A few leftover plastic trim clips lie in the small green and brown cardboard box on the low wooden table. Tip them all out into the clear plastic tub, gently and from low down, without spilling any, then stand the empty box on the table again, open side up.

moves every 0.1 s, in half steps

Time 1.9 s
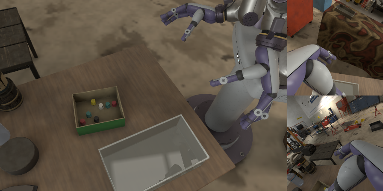C556 R535636415424546453449504586105t516488636i528615637m506616638r482616634 L560613322429565472437458565106t517512636i528385637m505384638r482384634

Li500501500r500501500
L483514505498502498500t500494501i499506501m500506500r501506500
L457534514498504498500t500489501i499511501m500512500r501512500
L431552524497508495500t500488501i499513500m500512500r501512500
L413566529497510493500t500488500i499511500m500512500r501512500
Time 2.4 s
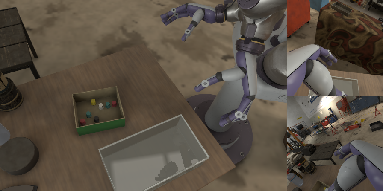C556 R535636415424546453449504586105t516488636i528615637m506616638r482616634 L549621326430566474438461568087t517500637i527398638m505396638r483396634

L405576529497512493500t500489500i499510500m500512500r501512500
L404580527497512493500t500489500i499512500m500512500r501512500
L402582527497512495500t500488500i499511500m500512500r501512500
L404580525497512495500t500490500i499510500m500512500r501512500
L404580525497512495500t500491500i500505500m500505500r500505500
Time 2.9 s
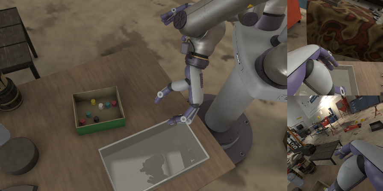C556 R535636415424546453449504586105t516488636i528615637m506616638r482616634 L522643333431570480444467576053t517484637i526414638m506415638r485415634

L404582525497512495500t500498500i500505500m500505500r500504500
L404582527496512497500t500498500r500502500
L405580529496512497500t500498499i500503499
L408582534496514499500t500487498i499508499m500504499
L409582540494514501500t500497500i500502500m500501500
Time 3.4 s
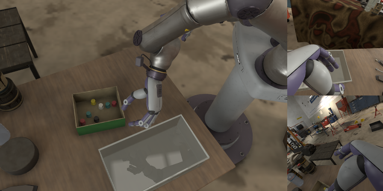C556 R535636415424546453449504586105t516488636i528615637m506616638r482616634 L496666342431571485452471583038t517475636i525421637m506419638r485417634

L414580545494514501500t500501500i500499500m500499500
L419582552492514501500
L426584560487516504500m500499500
L437582566484518507500
L455572559482518509500
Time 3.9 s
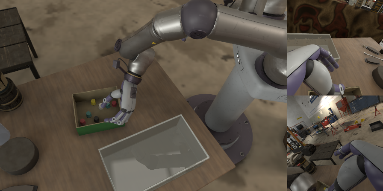C556 R535636415424546453449504586105t516488636i528615637m505616638r482616634 L476689357428568487465480592044t517479636i525418638m506418638r485417634

L473554546480518511500
L486532530484514509500
L494512513491506506500
hold
hold
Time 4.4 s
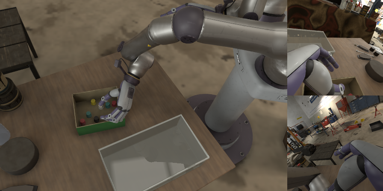C556 R535636415424546453449504586105t516488636i528615637m506616638r482616634 L473694362424563486473488596044t517479636i525418638m506418638r485417634

L498502498i500499500r500501500
L492518490t500495500i500505500m500506500r501507500
L483536481t500489500i499511500m500512500r501512500
L480552478m500512500r501512500
L479562480500502500500t500490500i499509500m500505500r501506500
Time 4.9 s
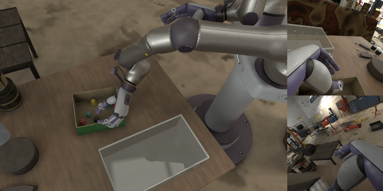C556 R535636415424546453449504586105t516488636i528615637m505616638r482616634 L469703359424563486473488596024t517469636i524428638m505429638r486429634

L482564485t500498500i500504500m500504500r500504500
L488560490t500498500i500503500
L493552495t500502500i500499500m500501500
L496536497t500493498i500504499m500502499
L498520500t500499500i500501500m500501500
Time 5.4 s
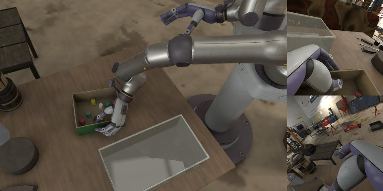C556 R535636415424546453449504586105t516488636i528615637m506616638r482616634 L467717356424563487473488596016t517464636i524433637m506432637r487432634

Lt500496499i500502499m500502499
Lt501489497i500506498m500504499
Lt500501501i500499501m500500501
Lt500499500i500500501m500501500r500504500
Lt499506503i500497502m500500501r500503500
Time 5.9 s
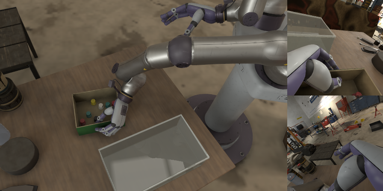C556 R535636415424546453449504586105t516488636i528615637m506616638r482616634 L467717356423563487474488596011t517461636i524434638m506434637r487434634

Lt500499501i500503500m500505500r501506500
Li500504500r501506500
Lt500495500i500505500m500505500r500503500
Lt500496500i500504500m500505500r500499499
Lt500496500i500505500m500505500
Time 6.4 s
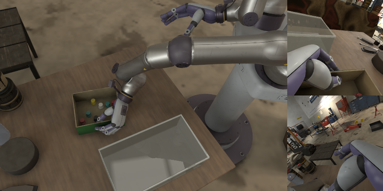C556 R535636415424546453449504586105t516488636i528615637m505616638r482616634 L467717356423563487474488596003t517459637i523439638m506440638r487437634

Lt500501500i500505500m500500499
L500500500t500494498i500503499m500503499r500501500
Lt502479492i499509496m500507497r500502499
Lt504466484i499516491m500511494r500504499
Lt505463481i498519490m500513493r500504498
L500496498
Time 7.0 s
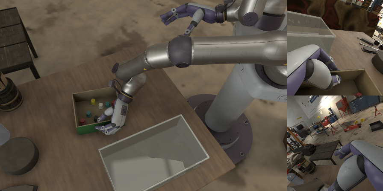C556 R535636415424546453449504586105t516488636i528615637m505616638r482616634 L467717356424563487474488596000t516457636i523443637m505441638r487438633

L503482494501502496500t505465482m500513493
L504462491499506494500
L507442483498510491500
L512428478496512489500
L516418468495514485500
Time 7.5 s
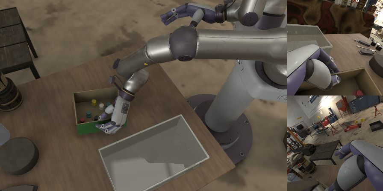C556 R535636415424546453449504586105t516488636i528615637m506616638r482616634 L469706353427568490480492598000t514457636i523444637m506441638r487439632

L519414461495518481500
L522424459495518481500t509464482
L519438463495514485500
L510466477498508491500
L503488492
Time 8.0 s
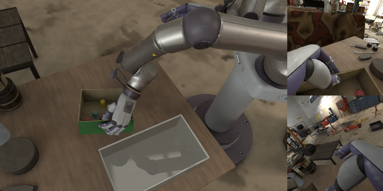C556 R535636415424546453449504586105t516488636i528615637m506616638r482616634 L474689344436577496492499600000t514457636i523444637m506441638r487439632

hold
hold
L511480482498506491500
L523460464493514482500
L532444449492520478500t510464481i499517492m500514493
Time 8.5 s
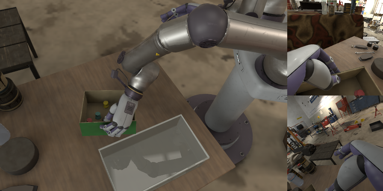C556 R535636415424546453449504586105t516488636i528615637m505616638r482616634 L477685340441581497498502600000t514457636i523444637m505441638r487439632

L534440445493522474500
L538434438491524472500
L537438440491526474500
L539442440489526474500
L539450442489524474500
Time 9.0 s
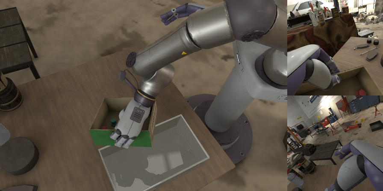C556 R535636415424546453449504586105t516488636i528615637m506616638r482616634 L489669325463593500522509597000t515457636i523443637m505441638r487439632

L536460446488524475500
L536466448486524475500
L533478453487524473500
L532488459487524473500
L528498467487522471500t510463481r500500501
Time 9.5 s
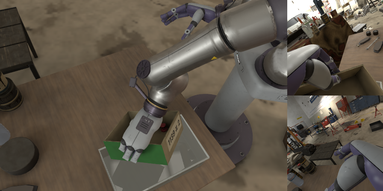C556 R535636415424546453449504586105t516488636i528615637m505616638r482616634 L499662311485599493546513588000t515457636i523443637m506442638r487440632

L525506472487522471500
L520514477485520471500
L519522483485518471500r500503499
L518530491485518469500
L515534495485518469500
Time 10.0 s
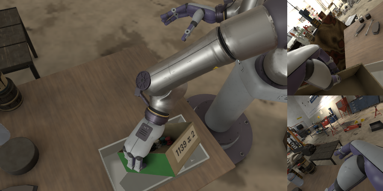C556 R535636415424546453449504586105t516488636i528615637m505616638r482616634 L506667305510597480564509576000t516457636i523443637m506442638r488442632

L510536500485516471500
L509540506485516469500
L508542510485516469500
L506544511483516468500
L503542515481514470500
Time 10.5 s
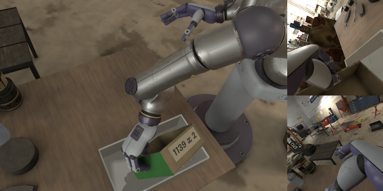C556 R535636415424546453449504586105t516488636i528615637m505616638r482616634 L509677306533587463576498565000t518457636i523442637m505444637r488443632

L503542519481514470500i498520490m500510494r500501500
L500540520481514470500
L498542522481512470500
L495538526481512472500t505464481i498522489m500507496r500501500
L496534524478512474500
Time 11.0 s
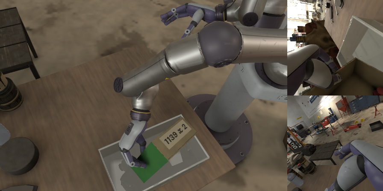C556 R535636415424546453449504586105t516488636i528615637m506616638r482616634 L510688311549567444582488556000t521457637i523440638m505447636r488444632

L494530523478512476500i498523489m500505497
L492526523478510476500
L492522521478508478500t502464481m500503498r500501500
L492518519477508480500
L493514517477508480500
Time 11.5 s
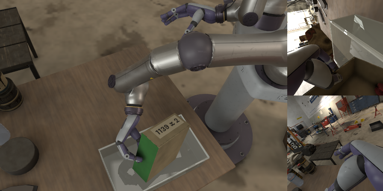C556 R535636415424546453449504586105t516488636i528615637m506616638r482616634 L508693315555542428583481553000t521456636i523439638m506447635r488445632

L491512517477508480500
L492508513477508482500t501464481i498525488r500501500
L492504511477506484500
L494500509475504483500
L495498507475504483500
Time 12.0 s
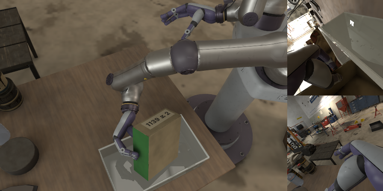C556 R535636415424546453449504586105t516488636i528615637m505616638r482616634 L506694319556515418583479552000t521456636i523439638m505447635r488446632

L497496506475504483500t500466482i498526487m500503499r500501500
L497494504477504484500
L500494502478504486500
L500492500484502489500t499466482r500501500
L500496500491500492500
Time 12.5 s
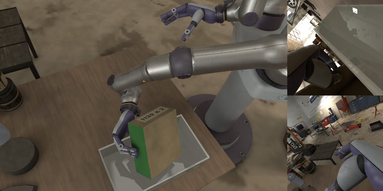C556 R535636415424546453449504586105t516488636i528615637m505616638r482616634 L505691319554491416581479555000t521455636i523438638m506446636r488447632

L500498500
Lt498466482m500503498r500501500
hold
hold
hold
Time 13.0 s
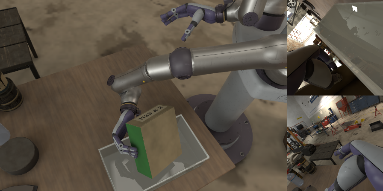C556 R535636415424546453449504586105t516488636i528615637m506616638r482616634 L505691319554489417581479555000t520455636i523439638m505445636r488448632

hold
hold
Lt497467482r500501500
hold
hold
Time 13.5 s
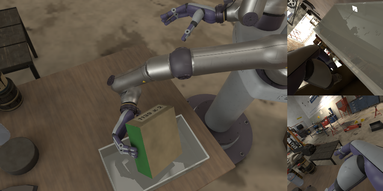C556 R535636415424546453449504586105t516488636i528615637m505616638r482616634 L505691319554489417581479555000t520455636i523438638m505445637r488449632

hold
hold
L497474495507496507500
L492446490511492518500
L488420488517488528500t496467482i498527486m500504498r500501500
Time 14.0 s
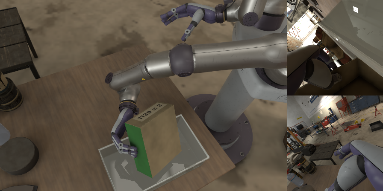C556 R535636415424546453449504586105t516488636i528615637m505616638r482616634 L504686318557496418581483556000t520455636i523438638m506445637r488449632

L486408487523484533500
L481402490524482537500
L481406494523482541500
L482416501523482541500i498527486r500502499
L482428507523482539500
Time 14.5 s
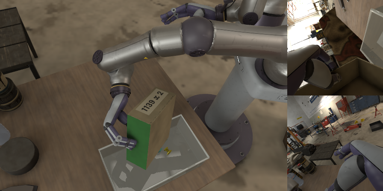C556 R535636415424546453449504586105t516488636i528615637m505616638r482616634 L500663317563534430575498566000t519455636i523439638m506444637r488450632

L481440515521480540500
L478450520521480542500t495467482
L477466524521482540500
L477476524521482540500m500503499
L477488528521480542500
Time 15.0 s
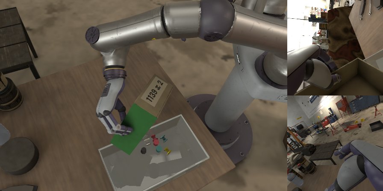C556 R535636415424546453449504586105t516488636i528615637m506616638r482616634 L494653323552570451560511579000t518456636i523440638m506444637r488450632

L476500530519480540500
L474510532519482540500
L474520532519482542500
L476528530519482542500
L476536530518480544500
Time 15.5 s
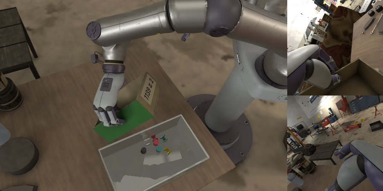C556 R535636415424546453449504586105t516488636i528615637m505616638r482616634 L486658333526592472539517591000t517456636i523441637m506444637r488449632

L476546530519480542500i498524488r500504498
L476554530519482542500
L478560531519482542500
L480566531519480542500
L478576533521480542500
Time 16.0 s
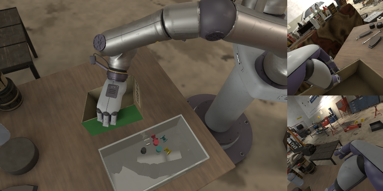C556 R535636415424546453449504586105t516488636i528615637m505616638r482616634 L478674342490599489515512598000t517457636i523442637m506444637r488448632

L478580533521482542500
L477590535521482540500
L479592535522482537500
L480586531519486530500i498521490m500503499r500506497
L483576525514490525500
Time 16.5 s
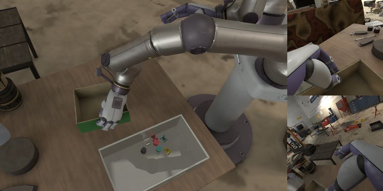C556 R535636415424546453449504586105t516488636i528615637m505616638r482616634 L470697351457590502497496600000t516458636i523442637m505444637r488448633

L487564518509492520500
L491554515508494514500
L494546513506496511500
L494540509504496509500
L497536508505498507500
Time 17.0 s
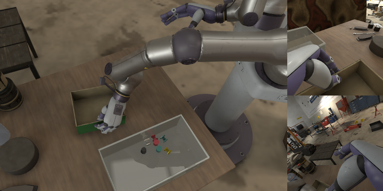C556 R535636415424546453449504586105t516488636i528615637m505616638r482616634 L467712355445583505493489599000t516458636i523442637m506444638r488448633

L497528506503498505500
L499516504
L500506502502500502500
hold
hold
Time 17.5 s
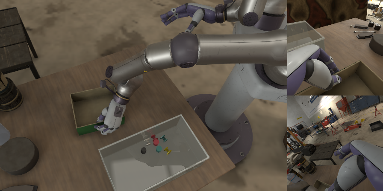C556 R535636415424546453449504586105t516488636i528615637m505616638r482616634 L467715356443582506492488599000t516458637i523442637m506444638r488448632

L500500500500500500500t498472487i499516492m500502499r500505497
L500498500t499490497i500505498m500501500r500502499
L500496500t500501500i500499500m500499500r500499500
Lt500501500i500498500m500498500r500498500
L500496500t500501499i500498500m500498500r500498500
L500492500t500501499i500498500m500497500r500497500
